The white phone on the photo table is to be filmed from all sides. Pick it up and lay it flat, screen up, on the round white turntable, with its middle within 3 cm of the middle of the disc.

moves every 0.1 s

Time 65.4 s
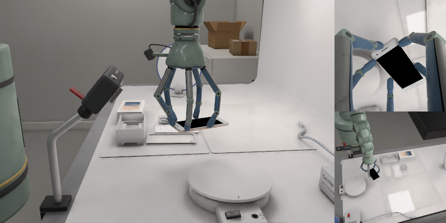C517 R508562437499600500593501536089t500469688i535489691m536549692r465549692l466489691e478441432

R514502455500518499500
R513502454500518499500
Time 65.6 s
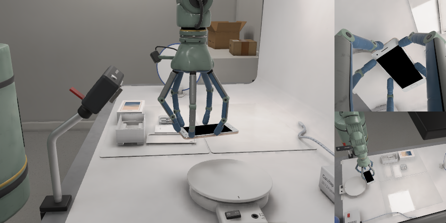C517 R511562427499600501597501523089t500469688i535489691m536549692r465549692l466489691e480442424

R513503455499517499500
R513506456499517499500
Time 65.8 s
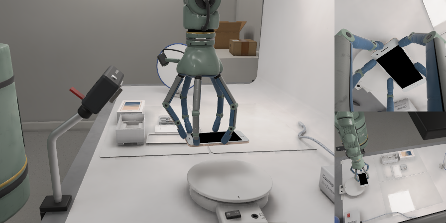C517 R514563418500600500599500511089t500469688i535489691m536549692r465549692l466489691e482443417

R512510458499516500500
R509517466500512500500
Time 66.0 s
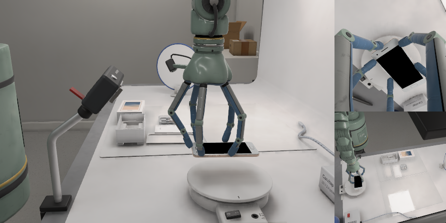C517 R517566409499600500600501499089t500469688i535489691m536549692r465549692l466489691e484446410

R506522477500507499500
R503521487499503499500
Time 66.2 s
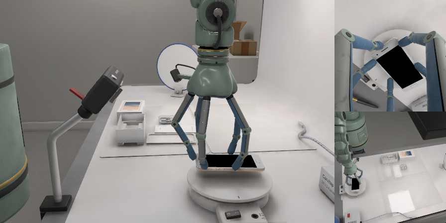C517 R518571405499600501600501495089t500469688i535489691m536549692r465549692l466489691e486450406

R501517493
R501512497
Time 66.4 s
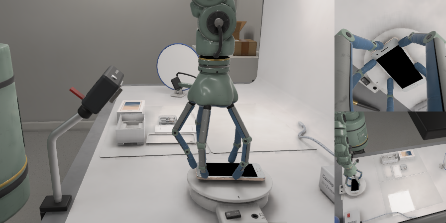C517 R518574403499600500600501495089t500469688i535489691m536549692r465549692l466489691e487454405

R501507498
R501503500
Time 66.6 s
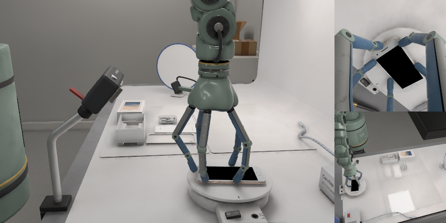C517 R518576403499600500600501495089t500469688i535489691m536549692r465549692l466489691e487455405

hold
hold
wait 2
